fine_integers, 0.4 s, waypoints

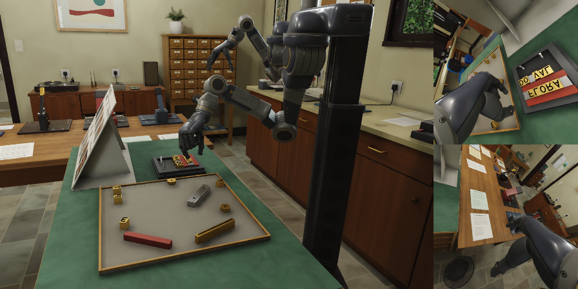R 340 -401 312, 0 0 -100, 97 -26 0, 96, tips 15 -12 123, 21 106 124, 4 106 125, -13 107 122, -28 104 102. L 407 175 81, -18 9 -98, -82 -57 10, 18, tips 15 -24 124, 15 -70 126, 6 -43 73, -10 -41 65, -21 -39 59. Base. Camera 297 1156 446, 3 -95 -32, -100 -4 2
33960,-40100,31225,24881,19162,-77,9600,1497,-1206,12306,2112,10566,12424,394,10633,12532,-1255,10671,12162,-2815,10438,10222,40711,17505,8112,27562,-14605,-3082,1764,1529,-2401,12431,1506,-6993,12568,627,-4336,7298,-1028,-4123,6487,-2128,-3892,5862,0,0,0

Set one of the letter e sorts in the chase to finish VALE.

33993,-40108,31177,24876,19159,-80,9600,1492,-1200,12307,2112,10562,12425,393,10631,12533,-1256,10666,12164,-2815,10434,10224,33017,25642,6927,29844,-11599,-4679,1726,1514,-2380,12432,1512,-6868,12563,626,-4348,7395,-1029,-4024,6582,-2062,-3901,5941,-10,9,0
